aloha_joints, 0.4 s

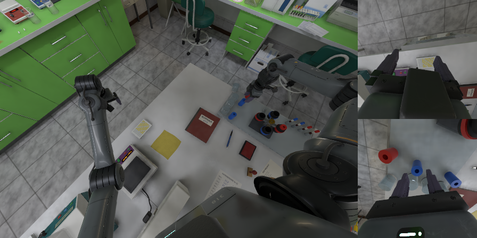R joints 44 84 -68 77 -66 1 32, 346 -648 109, 0 0 -100, -77 64 0, 46. L joints 45 -4 -15 68 0 -105 15, 663 146 228, 14 10 -98, 4 -99 -10, 94. Torso joints 466. Camera 208 -28 813, 31 -18 -93, -50 -86 0
[0.779, -0.065, -0.256, 1.178, -0.002, -1.838, 0.269, 1.00, 0.766, 1.461, -1.179, 1.341, -1.154, 0.016, 0.555, 0.48, 0.466]

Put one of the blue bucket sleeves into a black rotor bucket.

[0.779, -0.066, -0.255, 1.179, -0.002, -1.839, 0.269, 1.00, 0.754, 1.449, -1.186, 1.330, -1.130, 0.012, 0.554, 0.48, 0.466]
